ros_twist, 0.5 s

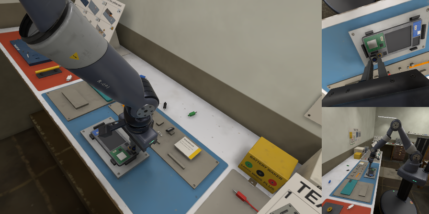R 286 -418 37, 17 -5 -98, 83 54 12, 15. Base. Camera -75 -350 522, 72 -24 -65, -20 -97 14

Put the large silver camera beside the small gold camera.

twist: {linear: {x: 0.000, y: -0.001, z: -0.018}, angular: {x: 0.06, y: 0.03, z: 0.00}}
gripper: {position: 0.010}
cmd_vel: {linear: {x: 0.000, y: 0.000}, angular: {z: 0.000}}
